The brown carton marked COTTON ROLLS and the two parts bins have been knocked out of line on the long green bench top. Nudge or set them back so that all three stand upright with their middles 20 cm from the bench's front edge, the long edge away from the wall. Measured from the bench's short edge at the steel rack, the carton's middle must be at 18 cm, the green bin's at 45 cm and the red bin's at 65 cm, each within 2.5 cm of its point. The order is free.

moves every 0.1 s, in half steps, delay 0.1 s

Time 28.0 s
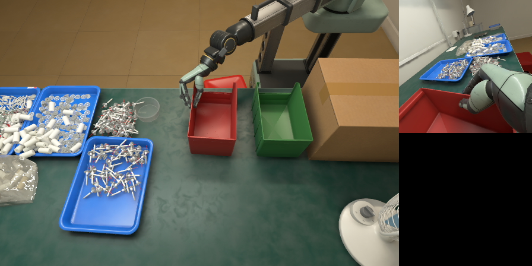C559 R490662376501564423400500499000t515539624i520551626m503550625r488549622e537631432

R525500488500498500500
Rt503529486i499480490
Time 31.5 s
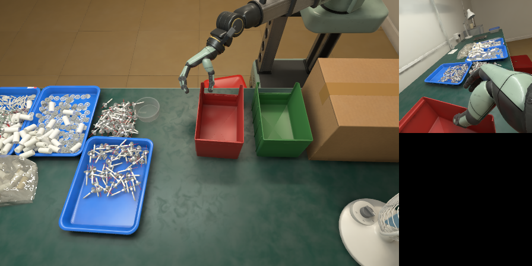C559 R495648385502564423400500498063t515508624i521585625m504585625r488586622e542619440

R501406566
R500424554
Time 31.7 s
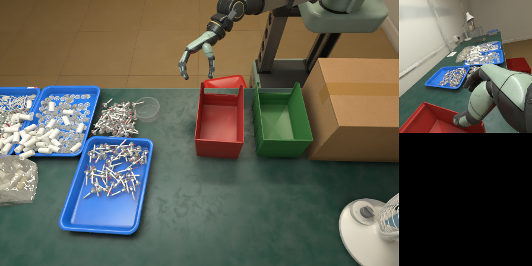C559 R495639392502564423400500498063t515508624i521585625m504585625r488586622e543612446

R501448534
R501472519
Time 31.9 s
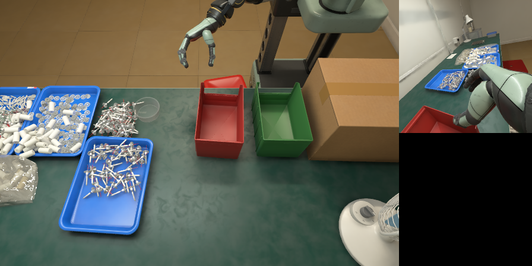C559 R495632397502564423400500498063t515508624i521585625m504585625r488586622e543606450

hold
hold
